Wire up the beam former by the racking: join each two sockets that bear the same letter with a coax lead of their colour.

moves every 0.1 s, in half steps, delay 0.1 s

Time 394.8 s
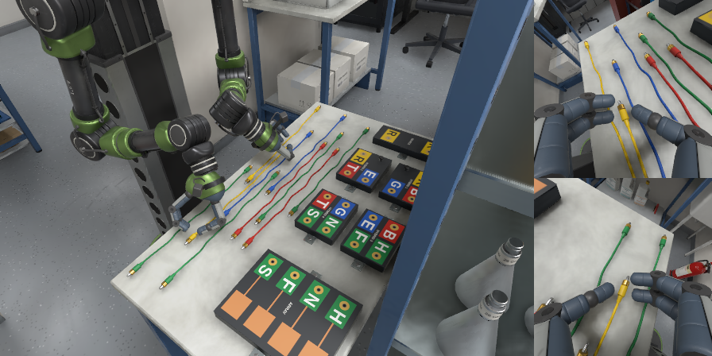C543 R443664384465573441407468516020t500481630i512517630m488517630e371642453 L503664464552564557545536418020t500519629i512482631m488482631e460645530

hold
hold
hold
L499500502
R501498502
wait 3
R493508502 L498508506499502502500
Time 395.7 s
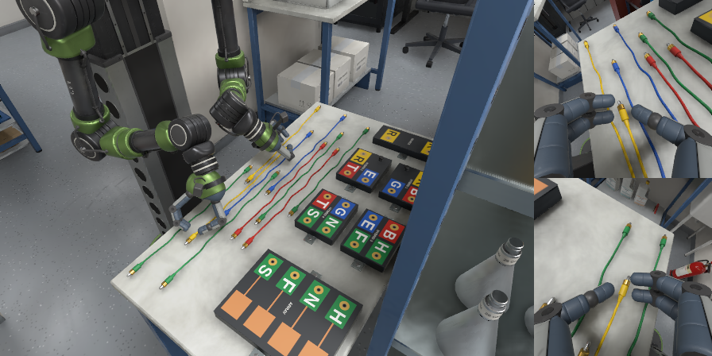C543 R444664384465573442407468516020t500481630i512517630m488517630e371642453 L503664464552564556545536418020t500519629i512482631m488482631e460645530

R489518501t500503498i500498499m500498499 L497516510t500497498i500502499m500502499
R487528502t500502500i500498500m500498500 L496526511t500498500i500502500m500502500
R489532501t500504498i500498499m500498499 L495530509t500496498i500503499m500503499
R493530502t500506497i500496498m500496498 L496530505t500494497i500505498m500505498
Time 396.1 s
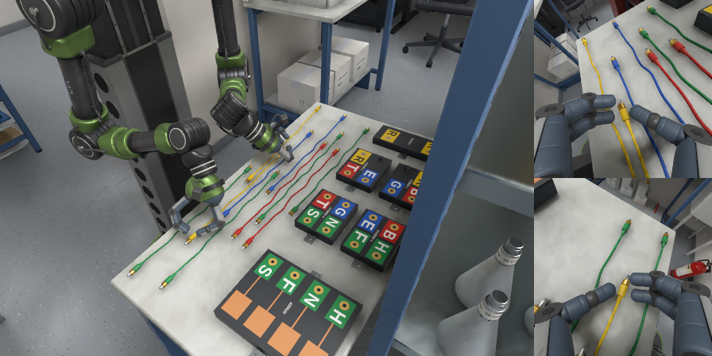C543 R442667384465573442407468516016t500483629i512516630m488516630e369641454 L503667465552565556544536418016t500517629i512483630m488483630e460645532

R498528501t500500501i500500501m500500501 L498528501t500501501i500500501m500500501
R499522502 L499524502t500502502i500499501m500499501
R499518502 L499520502
R498514501t500497502 L499516502t500504502
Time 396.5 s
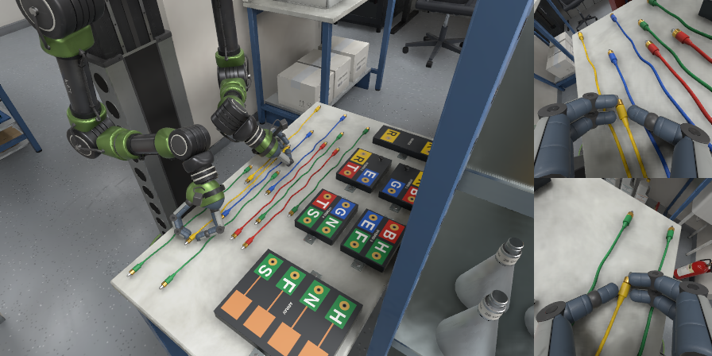C543 R442671384465573441407468516012t500486628i512515630m488515630e368641454 L503671465552565556544536417012t500513627i512485630m488485630e460645533

Rt500496502 Lt500505503
Rt500495503 Lt500506504
Rt500494504 Lt500507504
Rt500493504 Lt500508505
Rt500492504 L499510504504500501500t500509506
Rt500492505 Lt500510506
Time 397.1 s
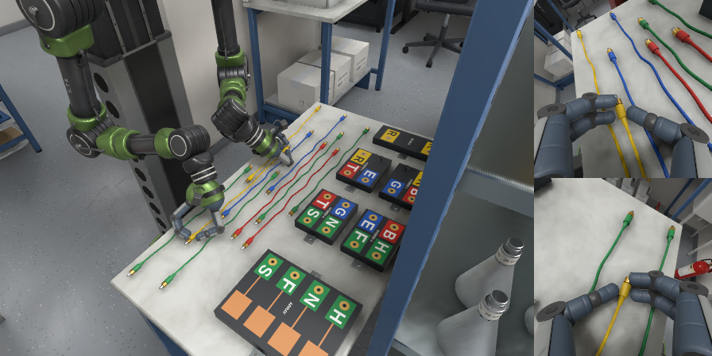C543 R442671384466573441406469516012t500487627i512516631m488516630e368641455 L503671465552565555544535417011t500513627i512484631m488484630e460645533

Rt500491505 Lt500511506
Rt500501503i500495500m500496501 Lt500500503i500505500m500505500
Rt500502503 Lt500498502
Rt500502502i500495500m500495500 L501512502i500505500m500505500
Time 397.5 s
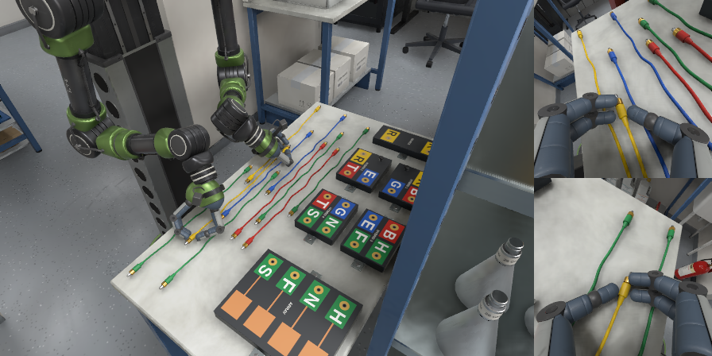C543 R442671384466573441406469516011t500487628i512514631m488515630e368641455 L503671465552565555544535417010t500513628i512486631m488485631e460645533

Rt500503501i500495499 Lt500497502i500505500m500506500
Rt500504501i500495500 Lt500497502i500505500
Ri500495500m500500501 Lt500497502i500505500
R499512502t500498501i500495500 Lt500502501i500505500m500501500
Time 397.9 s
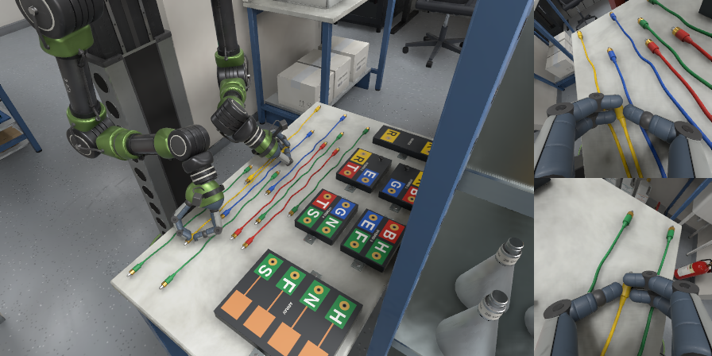C543 R442671384465573441406468516003t500491629i512508631m488515630e368641455 L503671465552565556544536417003t500508629i512492631m488485631e460645533

Rt500506496i500496497m500494498 Li500505500
Rt500513490i500491493m500487495 Li500505500
Rt500518485i500488490m500482492 Lt500501501i500500499m500501500
Rt500514488m500482491 Lt500493497i500505496m500507498
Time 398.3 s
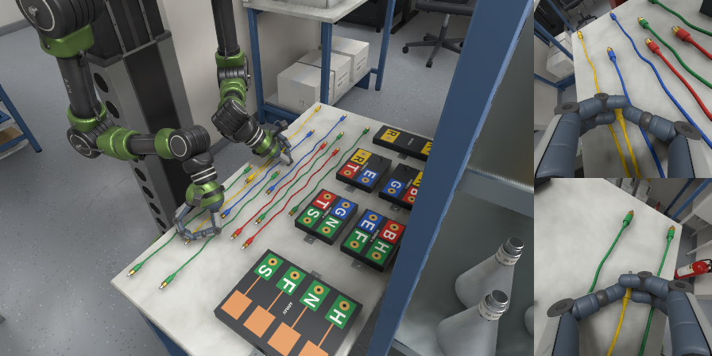C543 R442672384465573441407468516000t500496625i512503628m488516629e368641454 L503671465552565556544536418000t500508628i512497631m488484630e460645533

Rt500512491i500490494m500480491 Lt500486491i500510492m500513494
Lt500482486i500514490m500518491
R499510502500500500500t500511493 Li500513491
R499504502m500480490 L499504502
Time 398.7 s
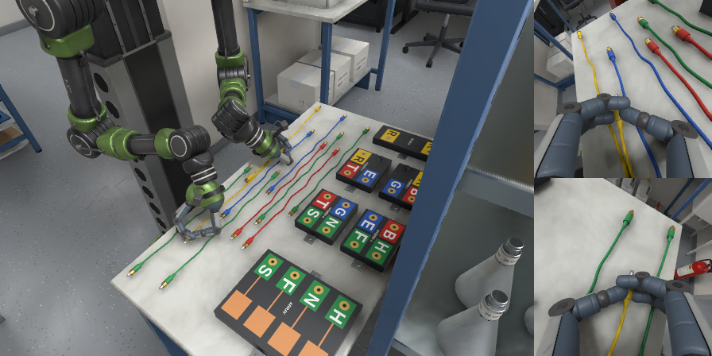C543 R442672384465573441407468516000t500497624i512501626m488516629e368641454 L503671465552565556544536418000t500504626i512500628m488484630e460645533

R501492502 L499496502
R509474505501504496500 L503482503496496499500
R523454507504508493500 L510466503488492498500
R541436510509514486500t500510494i500493496m500482490 L519448500477486499500t500486490i500510494
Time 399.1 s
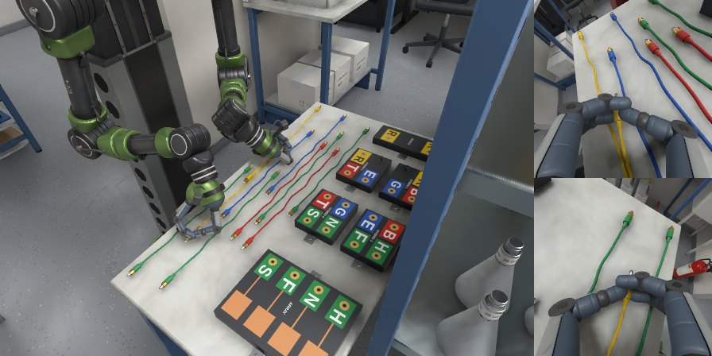C543 R443670384465574442407468516000t500497625i512500627m488515630e368641454 L503670465551565556544536418000t500503625i512501627m488484631e460645533

R560430516514520481500t500507497i500496498m500485492 L530438499468480501500t500489493i500507496m500515493
R581430521515524477500t500504499i500498499m500488493 L544432495462476501500t500493495i500505497m500512494
R599434524518524476500t500503500i500499499 L557434492460474500500t500495497i500503498m500510496
R609440527518524474500t500504499 L567438491460472500500
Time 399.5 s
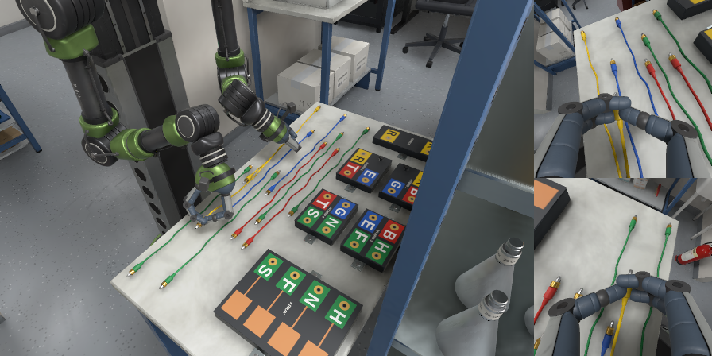C543 R453659387467581452406477525000t500496627i512501628m488514631e379644449 L508660464545575549554521418000t500504626i512500629m488485631e460645532

R615446529518524474500 L574444491460472500500
R616452530516526474500 L578448491460472500500t500493496
R618458530516526474500 L581454489461474498500m500510495
R618462532517524472500 L583458490459474498500
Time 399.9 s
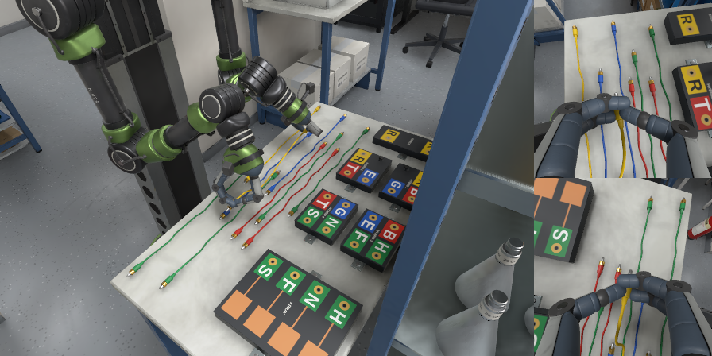C543 R472650392474590464408487536000t500495628i512502628m488514631e399645441 L520651462537585537566504425000t500504627i512500629m488485631e461645527

R620468533517524472500 L585464490461474498500
R620470533516522469500 L585468488458474500500i500505497
R620474531516522469500 L585470488460474500500
R620476531516522469500 L587474489458474500500
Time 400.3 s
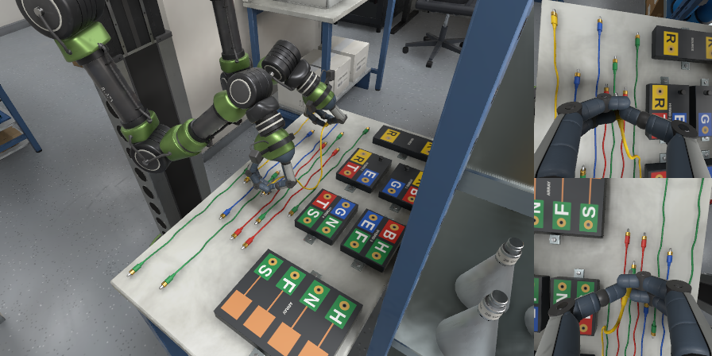C543 R493645397485596476412498548000t500495628i512502628m488514631e416642437 L535646460533592522577488437000t500504627i512500629m488485631e465644521

R620480531516520469500 L587476489460472500500
R620482531516520469500t500504499i500497498m500488492 L589480490458472500500
R620484533516518467500t500506497i500496497m500486491 L588484487460472500500
R622486533516518467500t500508496i500494496m500485490 L590486488459474498500t500491495i500506496m500511494
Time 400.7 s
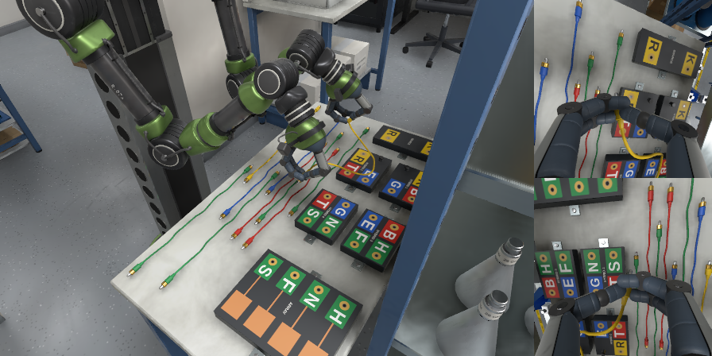C543 R513642402499599486419507558000t500495628i512502628m488514631e428638435 L549642458530595505586476454000t500504627i512500629m488485631e471643517

R622490533517518465500t500510494i500493495m500483488 L588490487461474498500
R620492531517516465500t500511493i500491494m500481487 L588492487458474500500t500491494
R620496531517514465500t500513491i500491493m500480485 L588496487460474500500t500492495
R620498531517514465500i500490493m500479485 L590498488458474500500t500492494m500512494
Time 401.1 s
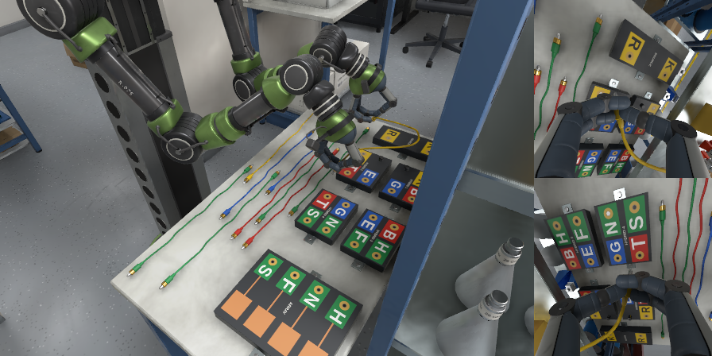C543 R534641408516599495428515567000t500496627i512500628m488514631e438633435 L564641455530595488591468475000t500504627i512500629m488485631e477642515

R620500531517512465500t500514491i500490493m500478484 L588502487458472500500t500490493i500508495m500514493
R620504533517512464500 L587506489458472500500t500488490i500509493m500515491
R620508533517510464500 L585512488460472500500t500486489i500511492m500517490
R618514532519508464500 L585516488461474498500t500485487i500512491m500518488
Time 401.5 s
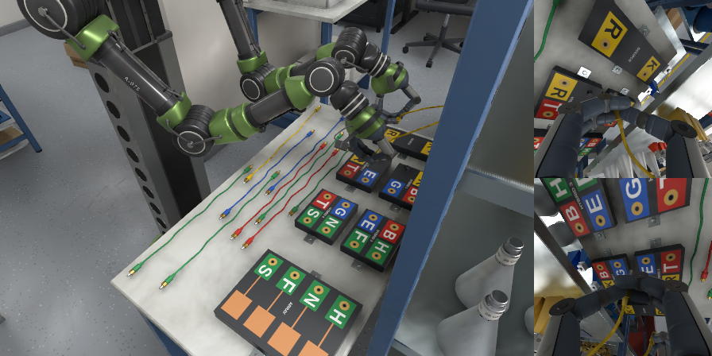C543 R555641413535594503436521574000t500496627i512499627m488514631e446628436 L580641452533590471594465497000t500504627i512501629m488485631e483640514

R618520530519508464500 L583524488461474498500t500484487m500519488
R616528530521506465500 L581532487459474498500m500520488
R615536529521506465500 L577542488458472500500
R603546525521506465500 L564550490460472500500i500511492
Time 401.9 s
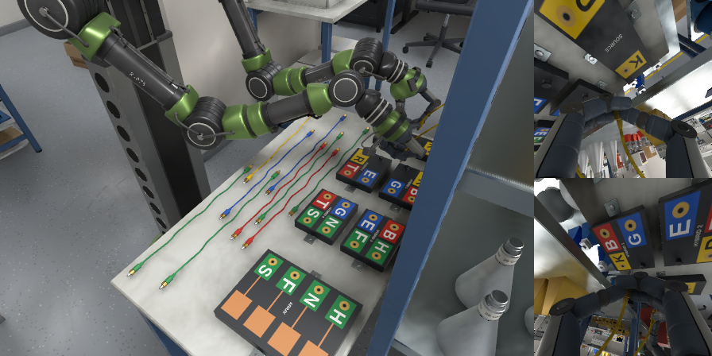C543 R576644419552585511444524579000t500496627i512499627m488514631e452623436 L594646450538581457592467519000t500504626i512502628m488485631e488639513

R586554520521506465500 L546554493460472500500
R560558514520504469500t500513492m500477483 L528552496463474499500
R535556509519502472500 L513546498466478500500t500487490i500509493m500518489
R513546504515502479500 L504534499475484499500t500490494i500506496m500515492
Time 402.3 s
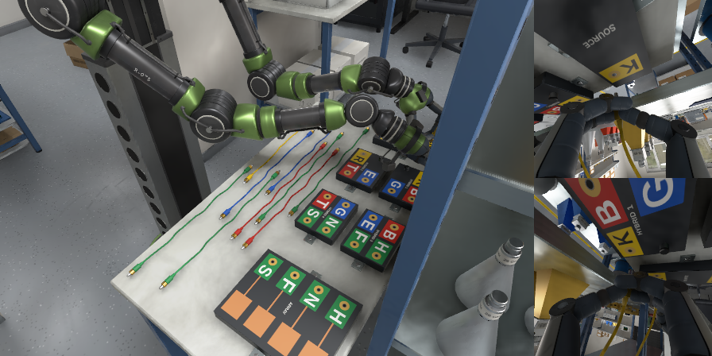C543 R591653422567572519451523584000t500496627i512499627m488514631e458619436 L603654449546571446588474540000t500504626i512502628m488485631e489639514

R502528501t500512494i500492494m500478483 Lt500493497i500503498m500512494
Rt500508497i500494496m500480485 Lt500494497
Rt500505500i500497498m500483488 L498500499498498499500t500493496m500511494
Rt500503501i500499499m500485490 Lt500492495
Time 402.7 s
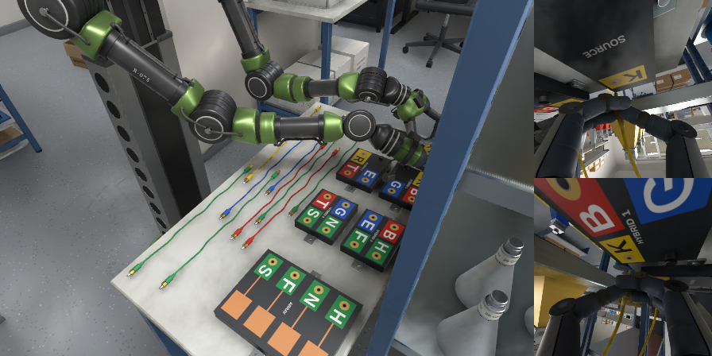C543 R592657423572566522453522586000t500496628i512499628m488514631e458619436 L603658448549566443585477547000t500504627i512501629m488485632e487639515

Rt500503500
Rt500504499
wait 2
L496494499
R494496498
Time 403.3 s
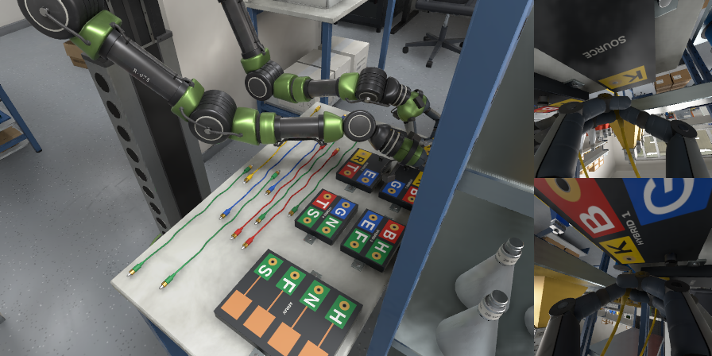C543 R592658423572566522453522586000t500495629i512501629m488514631e457619436 L603658448549566443585478547000t500504627i512501629m488485632e487639515

hold
L496496499
hold
hold
R496502499499496491500
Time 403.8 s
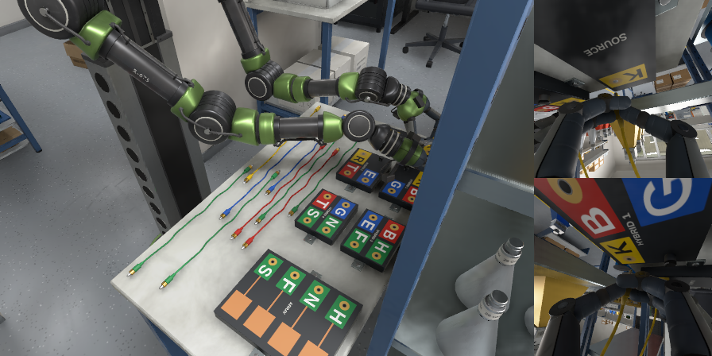C543 R592657423572566522453522585000t500495629i512501629m488514631e457619436 L603658448549566443585478547000t500504627i512501629m488485632e487639515

R497506497496494484500 L498500501
R495512494494492477500 L494506505500504494500
R497510495494492477500 L494514506498506487500
R497514497496494484500 L494518506498506487500
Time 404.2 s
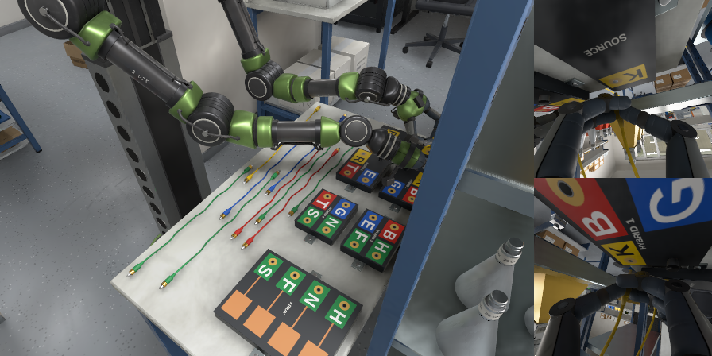C543 R592658422576561523453527584000t500495629i512501629m488514631e455621435 L603658448549565443585477547000t500504627i512501629m488485632e486640515

R496514499 L496518505
R496514501 L498514501
R496512499 L498514499
R498508499
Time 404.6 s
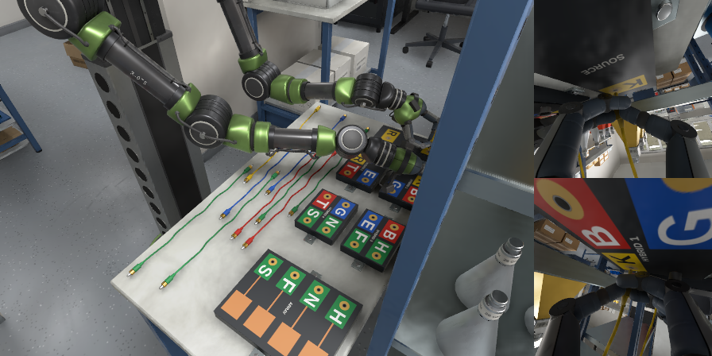C543 R592661422579557524453531582000t500495629i512501629m488514631e454622435 L603661449551562441585473545000t500504627i512501629m488485632e484641517

hold
R496502499 Lt500491494i500506496m500512493
Rt500507497i500495497m500484488 Lt500489493i500507495m500514492
Rt500509495i500494495m500482486 L498502499t500488491i500509494m500515491
